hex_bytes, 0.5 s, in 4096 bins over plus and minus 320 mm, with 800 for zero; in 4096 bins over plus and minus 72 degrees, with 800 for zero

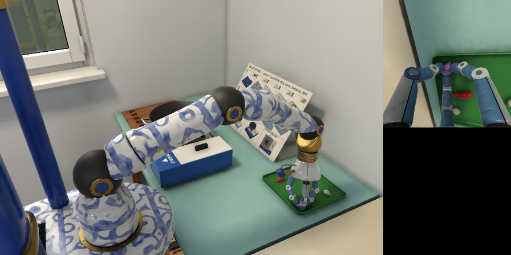R 321 717 741, -5 97 -24, 21 25 95, 15, tips 0 -16 147, 13 7 146, -13 8 147. Base. Camera 738, -2 50 87, 100 5 0

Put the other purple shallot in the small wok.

81E8647E56AC802800FF6800800800800800800800800800800800800
